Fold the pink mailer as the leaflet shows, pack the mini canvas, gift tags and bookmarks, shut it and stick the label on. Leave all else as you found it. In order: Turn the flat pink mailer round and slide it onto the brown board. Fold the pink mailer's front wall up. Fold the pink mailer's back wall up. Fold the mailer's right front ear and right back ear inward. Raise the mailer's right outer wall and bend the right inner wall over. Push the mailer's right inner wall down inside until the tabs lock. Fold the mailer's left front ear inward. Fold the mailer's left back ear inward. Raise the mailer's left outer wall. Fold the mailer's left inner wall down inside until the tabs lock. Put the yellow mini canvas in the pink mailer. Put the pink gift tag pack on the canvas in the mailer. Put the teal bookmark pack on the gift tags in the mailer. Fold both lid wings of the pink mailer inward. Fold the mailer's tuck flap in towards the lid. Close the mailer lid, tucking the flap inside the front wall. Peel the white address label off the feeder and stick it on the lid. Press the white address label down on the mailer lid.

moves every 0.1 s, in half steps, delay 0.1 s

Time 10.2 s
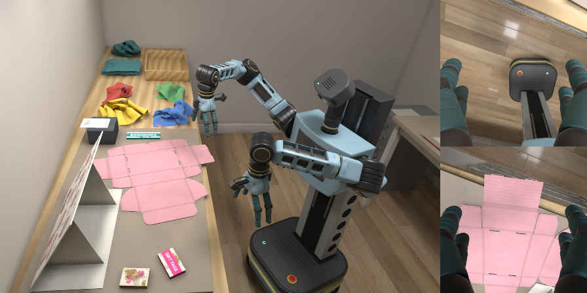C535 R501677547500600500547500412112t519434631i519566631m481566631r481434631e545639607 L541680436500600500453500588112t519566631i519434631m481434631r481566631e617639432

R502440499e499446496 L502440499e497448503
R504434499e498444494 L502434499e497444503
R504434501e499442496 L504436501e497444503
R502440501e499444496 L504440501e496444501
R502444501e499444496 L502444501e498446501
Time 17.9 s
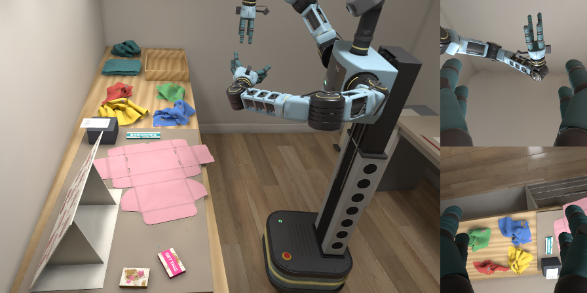C535 R540609630500600500499500400112t519434631i519566631m481566631r481434631e607572663 L539613554519477596402485516112t519566631i519434631m481434631r481566631e585607452

L487508562589484413500e471642558
L499502567592478436500e473658587
L495502554592464444500e491668603
L481512528588450439500e516672612
L463536501579440427500e542668615
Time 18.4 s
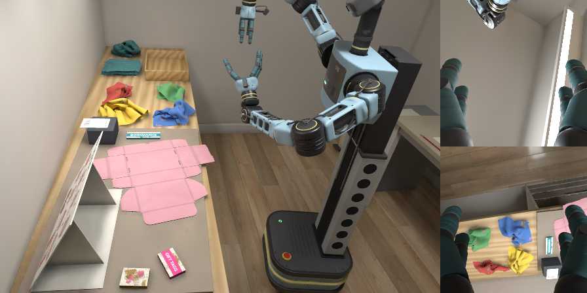C535 R540609631500600500499500400112t519434631i519566631m481566631r481434631e607572663 L534612564476426563409540512112t519566631i519434631m481434631r481566631e581635463

L450568477567434416500e567658616
L447604461555432405500e587642612
L451638452542436396500e603624609
L464664448533442390500e613602602
L483682449524450389500e617582595
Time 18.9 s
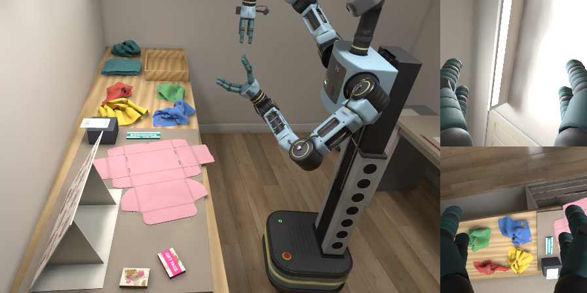C535 R540609631500600500499500400112t519434631i519566631m481566631r481434631e607572663 L522630559415447500447584505112t519566631i519434631m481434631r481566631e598670489

L503688453519458392500e616562589
L522684460514466398500e609546581
L537672468512474407500e600532571
L545654476509482418500e587520562
L547630482509488431500e573512551
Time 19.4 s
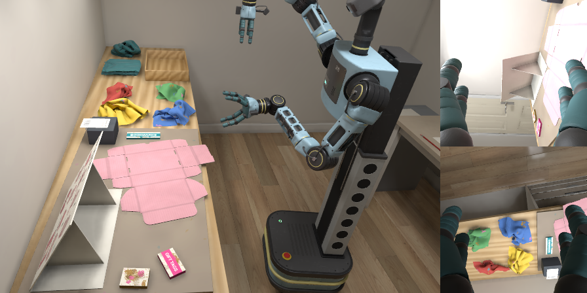C535 R540609631500600500499500400112t519434631i519566631m481566631r481434631e607572663 L523668550405515473513599510112t519566631i519434631m481434631r481566631e619679505

L544602487507492446500e557506539
L537572491505494461500e540502530
L526544495503496474500
L513520496502498487500
L506506498
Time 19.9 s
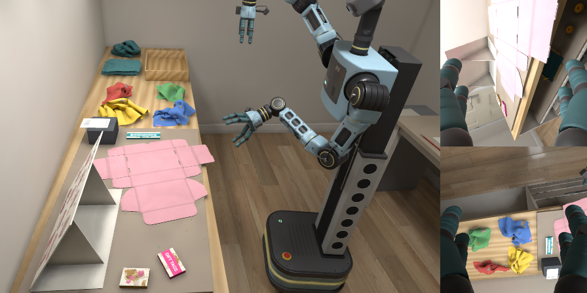C535 R540609631500600500499500400112t519434631i519566631m481566631r481434631e607572663 L531686548417546469543589516112t519566631i519434631m481434631r481566631e627680510

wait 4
L503498497
hold
hold
hold
L496510495t500497500i500502500m500502500r500498500
L492520494t500492503i500512504m500512504r500488504
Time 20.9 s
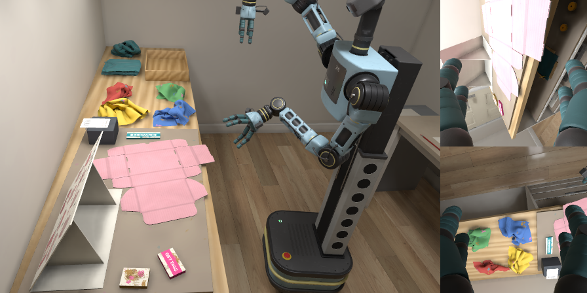C535 R540609631500600500499500400112t519434631i519566631m481566631r481434631e607572663 L531687548417547469544588516112t519566631i519434631m481434631r481566631e628680511

L490528493t500496500i500505500m500505500r500495500
L487532491t500491499i500509499m500509499r500491499
L487532491t500496501i500507502m500507502r500493502
L487532491t500485502i500523502m500523502r500477502
L488532493t500497499i500502499m500502499r500498499
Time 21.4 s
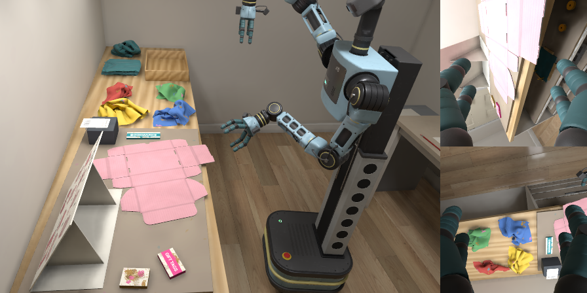C535 R540609631500600500499500400112t519434631i519566631m481566631r481434631e607572663 L528694547417547469544588516090t519555633i519448634m481448634r481552634e627680509

L488532493t500494498i500503497m500503497r500496497
L486534494t500496498i500500497m500500497r500500497
L487534491t500496500i500506500m500506500r500495500
L487534491t500497499i500502499m500502499r500498499
L487532491t500491500i500509500m500509500r500491500
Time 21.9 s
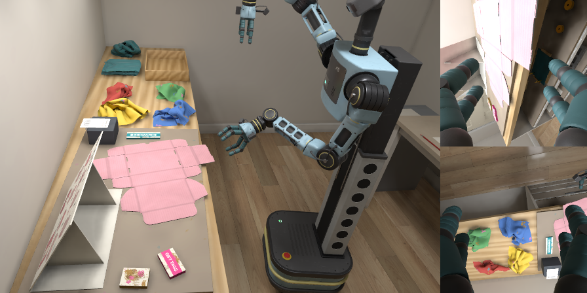C535 R540609631500600500499500400112t519434631i519566631m481566631r481434631e607572663 L525700546417547469544588516076t519547632i519455632m481455632r481546632e626680509

L487532491500502500500t500493500i500509500m500509500r500490500
L486532494t500484499i500524497m500524497r500476497
L487532491t500495500i500504500m500504500r500496500
L488532493t500495500i500505500m500505500r500495500
L487532491t500495500i500501500m500501500r500499500
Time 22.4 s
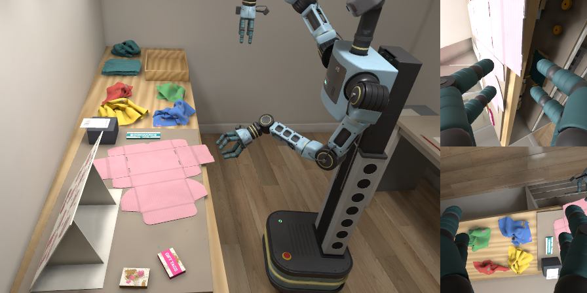C535 R540609631500600500499500400112t519434631i519566631m481566631r481434631e607572663 L522708544417547470544588516050t519534631i519468631m481468631r481532631e623680508

L488532493t500493499i500511498m500512498r500489498
L492522494t500485496i500525493m500525493r500475493
Lt500496499i500505499m500505499r500495499
Lt500502501i500494501m500494501r500506501
Lm500487503r500513503
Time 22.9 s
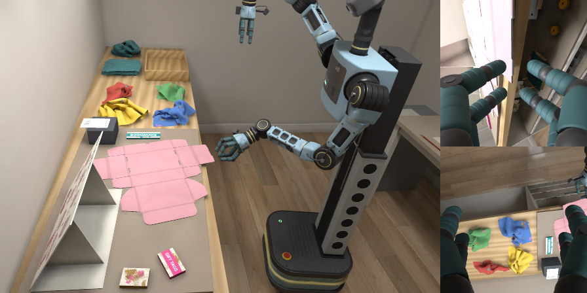C535 R540609631500600500499500400112t519434631i519566631m481566631r481434631e607572663 L520712543417547470544588516028t519525630i519480629m481480629r481520629e622680508

hold
hold
L483510490
L462518484i500500501m500501500r500499500
L448520480t500496499i500506499m500507499r500493499
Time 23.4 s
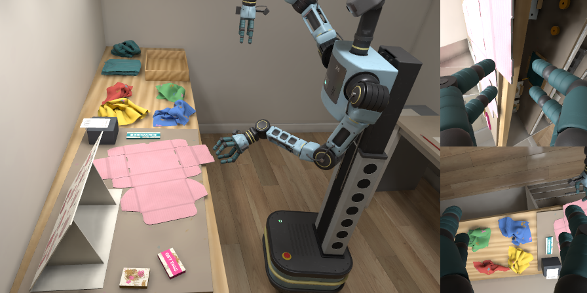C535 R540609631500600500499500400112t519434631i519566631m481566631r481434631e607572663 L519713543417547470544588516040t519528631i519472631m481472631r481528631e622680508

L444512479t500496500i500504500m500504500r500496500
L451496481t500497500
L464482483t500494499i500509498m500508498r500492498
L478474490t500496501i500504501m500504501r500496501
L490472495t500496501
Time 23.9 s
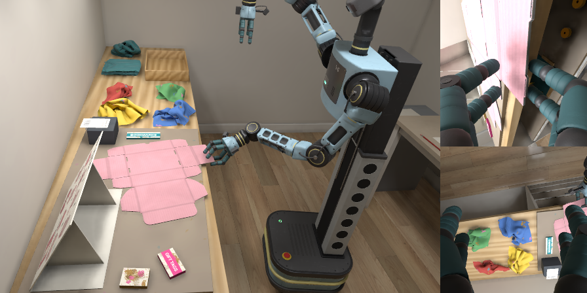C535 R540609631500600500499500400112t519434631i519566631m481566631r481434631e607572663 L508713539417547470544588516025t519522630i519480630m481480630r481520630e614678509

L497476497t500497501i500502501m500502501r500498501
L501480498t500495500i500504500m500504500r500496500
L504482499t500494500i500505500m500505500r500495500
L506486498t500494500i500505500m500505500r500495500
L506488500t500494500i500505500m500505500r500495500
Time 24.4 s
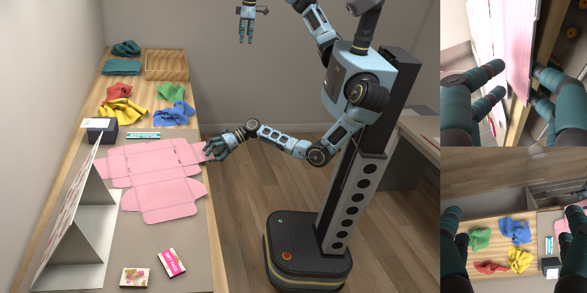C535 R540609631500600500499500400112t519434631i519566631m481566631r481434631e607572663 L508709539417547470544588516015t519515632i519484631m481484631r481516631e614678508

L506492500t500494500i500505500m500505500r500495500
L506494500t500494500i500505500m500505500r500495500
Lt500494499i500505500m500505500r500495500
Lt500494499i500505500m500505500r500495500
Lt500497500i500505500m500505500r500495500
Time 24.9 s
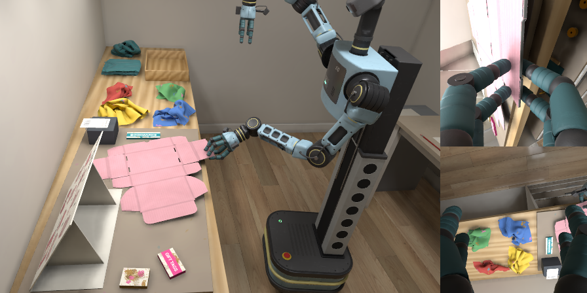C535 R540609631500600500499500400112t519434631i519566631m481566631r481434631e607572663 L509708539417547470544588516002t519508631i519490631m481490631r481510631e615678509

Lt500499500i500500499m500500499r500495500
Lt500496498i500505498m500505498r500495498
Lt500491495i500512494m500512494r500489494
Lt500487493i500520490m500520490r500483490
L522498498502502499500m500520489r500483490e510506485
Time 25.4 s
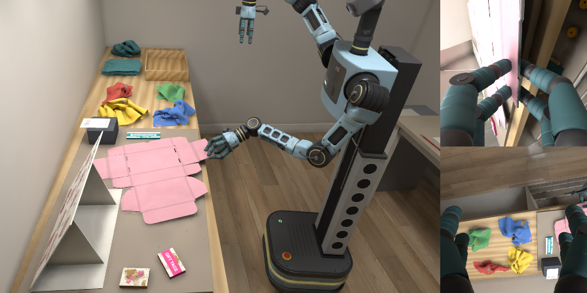C535 R540609631500600500499500400112t519434631i519566631m481566631r481434631e607572663 L509708539417547470544588516000t519506631i519492631m481492631r481506631e615678508

L557500496502506499500t500488494i500519490m500519490
L586502489500512500500r500484491
L603502474500514500500
L605500459500518500500
L600500442500522500500
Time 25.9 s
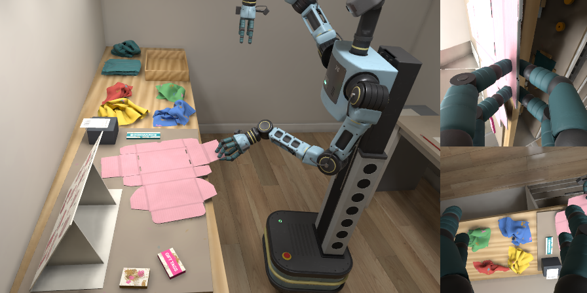C535 R540609631500600500499500400112t519434631i519566631m481566631r481434631e607572663 L522708537415547476545588513000t519506631i519492631m481492631r481506630e624681501

L589500428500526500500
L580500418501528502500
L571498408501530502500
L563498400500532500500
L553498395500534500500
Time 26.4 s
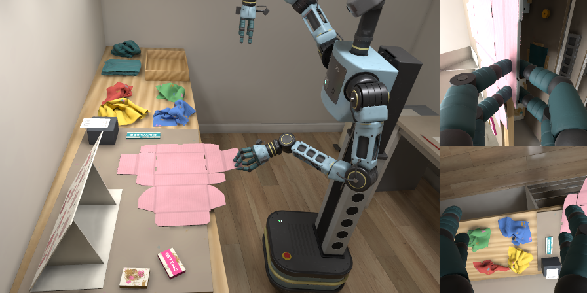C535 R540609631500600500499500400112t519434631i519566631m481566631r481434631e607572663 L540708520412547494547588503000t519506631i519492631m481492631r481506630e644675471

L543498391500536500500
L534498388500540500500
L525496386500542500500
L520496390500546500500
L514496400500550500500e517398439
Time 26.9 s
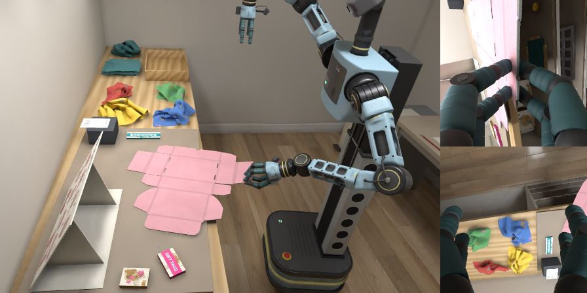C535 R540609630500600500499500400112t519434631i519566631m481566631r481434631e607572663 L547708500413547517546588492000t519506631i519492631m481492630r481506630e648656446

L512498411500552500500e529436471
L508500427500552500500
L501500439498552501500
L491500455498552501500
L471500465500554500500
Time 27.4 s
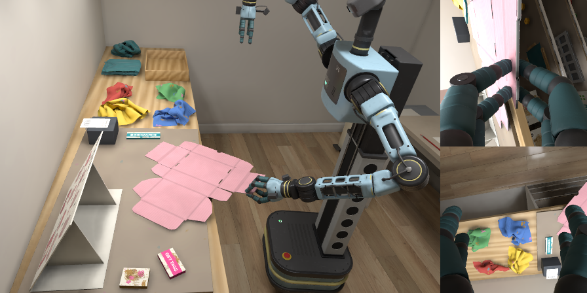C535 R540609630500600500499500400112t519434631i519566631m481566631r481434631e607572663 L548708483427547549539588474000t519506631i519492631m481493630r481507630e652643439

L450500473500554500500
L428498475499552498500
L412498476499552498500
L401496475499552498500
L395496475500552500500
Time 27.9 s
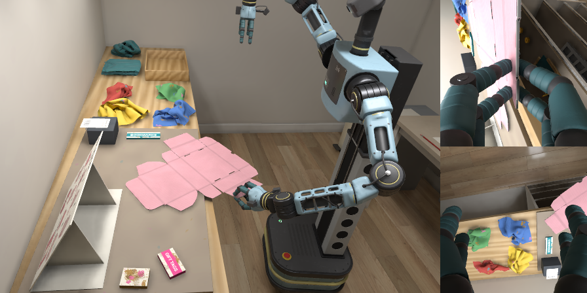C535 R540609630500600500499500400112t519434631i519566631m481566631r481434631e607572663 L534709477450546573527589462000t519506631i519492631m481493630r481507630e632652442

L411492482498544501500
L446490493498528499500
L477492500498514499500
hold
hold
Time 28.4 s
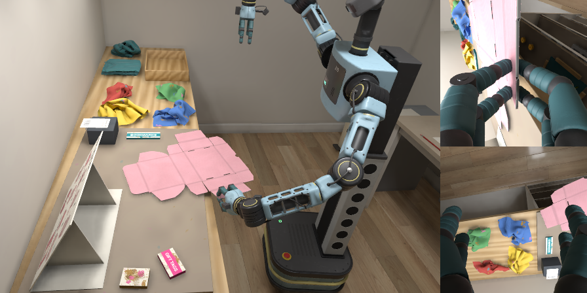C535 R540609630500600500499500400112t519434631i519566631m481566631r481434631e607572663 L523708475465547581519588457000t519506631i519492631m481493630r481507630e611655450

hold
hold
L501498502
hold
L505498503 B501501499
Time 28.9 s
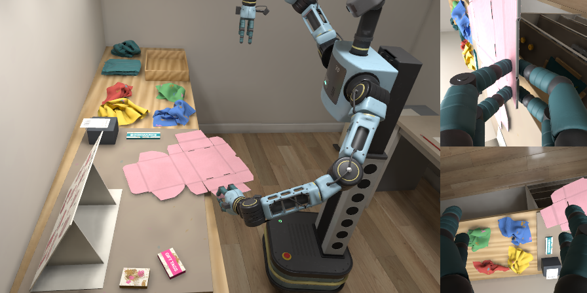C535 R540609630500600500499500400112t519434631i519566631m481566631r481434631e607572663 L523708475465547581519588457000t519506631i519492631m481493630r481507630e611655450

L507498504 B502502499
L509498504 B502503499
L509498504 B502503498
L511498503500498500500 B502504498
L514498506 B503504498
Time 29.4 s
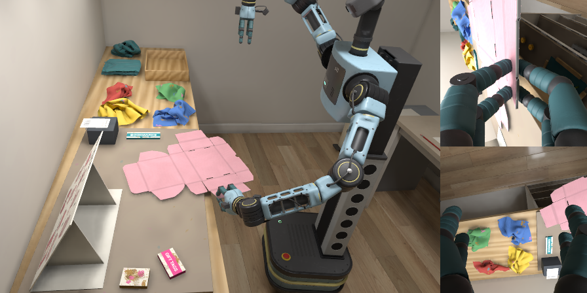C535 R539609629500600500498500400112t519434631i519566631m481566631r481434631e607572661 L523708475466547581518588457000t519506631i519492631m481493630r481507630e611655447

L516498506 B504505497
L519500507 B504505497
L517498508e516492489 B504506497
L521498508500498500500 B505507496
L523498508 B505507495
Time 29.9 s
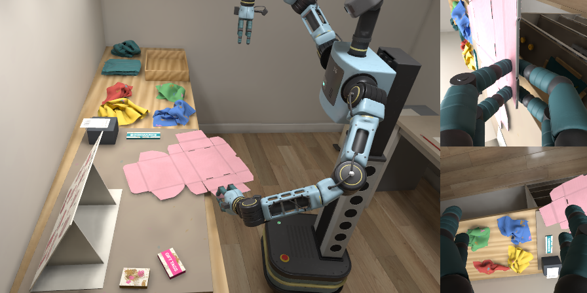C535 R538609628500600500497500400112t519434631i519566631m481566631r481434631e606572660 L522708475466547581518588457000t519506631i519492631m481493630r481507630e612655444

L524500510 B506507496
L526498509500498500500 B506508496
L526498511 B506509495
L528498511500498500500 B507509494
L531498512500498500500 B507510494
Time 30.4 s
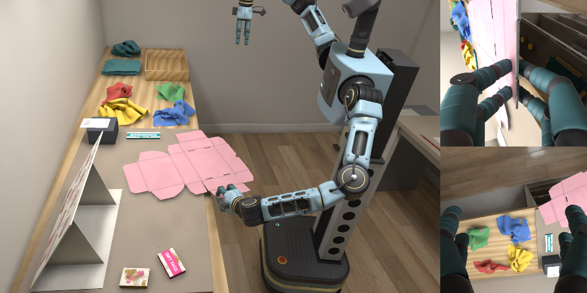C535 R536609626500600500495500400112t519434631i519566631m481566631r481434631e604572655 L522708475466547581518588457000t519506631i519492631m481493630r481507630e612653436

L531498512500496500500 B507510494
L531500514 B508510494
L533498513 B509511494
L534498515502498499500 B508512494
L536500515502496499500i500519490m500517492 B508512494
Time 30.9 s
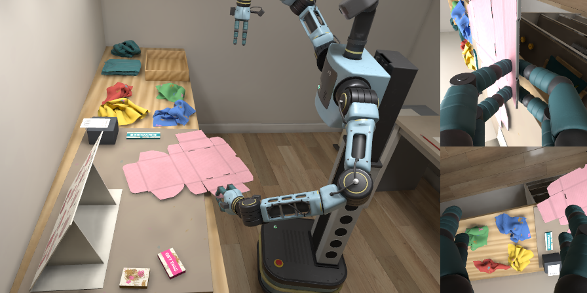C535 R533609623500600500493500400112t519434631i519566631m481566631r481434631e602572652 L522708475466547581518588456000t519506631i519492631m481493630r481507630e611651430

L537498514 B509512493
L538498516500496500500 B509512493
L536498517e525478484 B509512493
L538498516500496500500 B510512493
L540498515 B510513492
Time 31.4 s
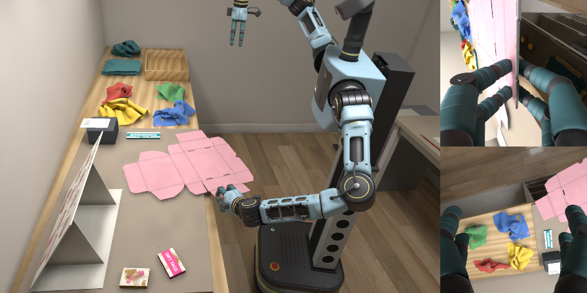C535 R530609619500600500490500401112t519434631i519566631m481566631r481434631e599572645 L522708475465547581518588457000t519506631i519492631m481493631r481507630e608647420

L540500517500496500500 B510514492
L540500517 B510514492
L542500517500496500500 B510513492
L542498517 B510513492
L543498519500496500500 B510514492
